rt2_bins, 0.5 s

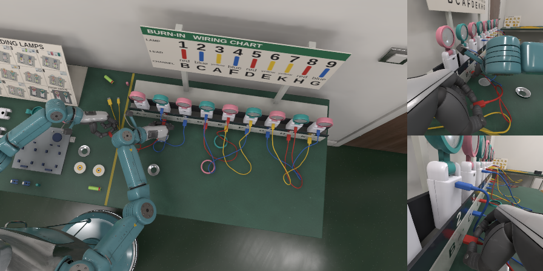R 679 -281 34, 58 -1 -81, 5 -100 5, 5, tips 18 33 107, 18 59 109, 6 45 63. L 564 -100 104, -40 -46 -79, -76 65 1, 1, tips 18 -35 106, 18 -58 108, 6 -45 66. Base. Camera 349 -532 1357, 24 6 -97, 26 -97 1

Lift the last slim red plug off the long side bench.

0 133 128 128 128 128 128 254 128 130 127 128 126 127 128 128 128 128 128 128 128 128 128 255 128 128 128 128 128 128 128 128 128 128 128 128
